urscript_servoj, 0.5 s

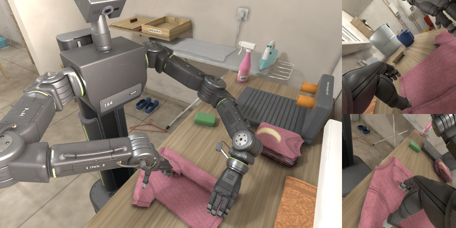R joints 96 45 -104 112 103 -58 -34, 433 -102 52, 3 -21 -98, -10 97 -22, 79, tips 13 -7 104, 18 85 106, 3 86 106, -11 86 103, -23 82 89. L joints 74 16 -76 55 116 -53 -59, 628 -27 48, 5 -28 -96, -16 94 -28, 56, tips 12 -5 105, 18 -74 106, 3 -74 105, -11 -75 102, -23 -76 91. Torso joints 705. Base. Camera 769 -354 647, -56 55 -62, 70 71 0
servoj([1.6733, 0.7854, -1.8211, 1.9560, 1.8061, -1.0100, -0.6007]) # right
rq_move(4) # right
set_thumb([0.013, -0.007, 0.104]) # right
set_index([0.018, 0.085, 0.106]) # right
set_middle([0.003, 0.086, 0.106]) # right
set_ring([-0.011, 0.086, 0.103]) # right
set_little([-0.023, 0.082, 0.089]) # right
servoj([1.2894, 0.2827, -1.3252, 0.9540, 2.0168, -0.9250, -1.0326]) # left
rq_move(76) # left
set_thumb([0.012, -0.005, 0.105]) # left
set_index([0.018, -0.074, 0.106]) # left
set_middle([0.003, -0.074, 0.105]) # left
set_ring([-0.011, -0.075, 0.102]) # left
set_little([-0.023, -0.076, 0.091]) # left
set_torso([0.705])
set_base([0.000, 0.000, 0.0000])

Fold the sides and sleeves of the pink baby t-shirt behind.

servoj([1.6866, 0.8256, -1.7754, 1.9603, 1.8739, -1.0367, -0.6420]) # right
rq_move(6) # right
set_thumb([0.013, -0.007, 0.105]) # right
set_index([0.018, 0.084, 0.106]) # right
set_ring([-0.011, 0.085, 0.102]) # right
set_little([-0.023, 0.085, 0.088]) # right
servoj([1.3418, 0.2691, -1.3436, 0.9624, 1.9878, -0.9534, -0.9592]) # left
rq_move(77) # left
set_middle([0.003, -0.074, 0.106]) # left
set_base([0.000, 0.000, -0.0001])
